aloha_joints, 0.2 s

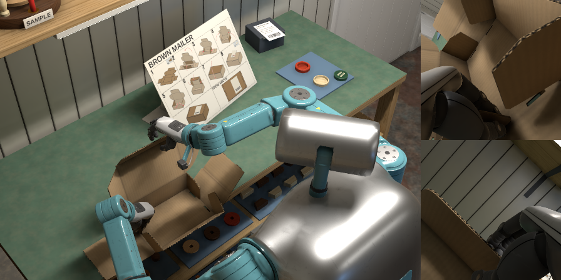R joints 99 9 -85 96 22 -83 82, 616 59 1019, 49 7 -87, 86 11 50, 24, tips 15 27 125, 21 66 125, 4 67 125. L joints 43 26 -19 92 61 -85 -65, 557 192 799, 25 5 -97, -10 99 2, 0, tips 15 -38 124, 20 -49 125, 4 -51 124. Torso joints 227. Base. Camera -410 734 2197, 55 -46 -69, -65 -76 -1
[0.750, 0.449, -0.336, 1.604, 1.060, -1.485, -1.139, 0.00, 0.015, -0.038, 0.124, 0.020, -0.049, 0.125, 0.004, -0.051, 0.124, 1.730, 0.149, -1.492, 1.681, 0.389, -1.442, 1.433, 0.25, 0.015, 0.027, 0.125, 0.021, 0.066, 0.125, 0.004, 0.067, 0.125, 0.227, 0.000, 0.000, 0.000]

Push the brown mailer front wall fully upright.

[0.746, 0.445, -0.344, 1.570, 1.052, -1.474, -1.158, 0.00, 0.019, -0.066, 0.111, 0.019, -0.030, 0.116, 0.005, -0.043, 0.120, 1.744, 0.147, -1.475, 1.705, 0.406, -1.474, 1.428, 0.25, 0.016, 0.027, 0.125, 0.021, 0.066, 0.125, 0.004, 0.067, 0.125, 0.226, 0.000, 0.000, 0.000]
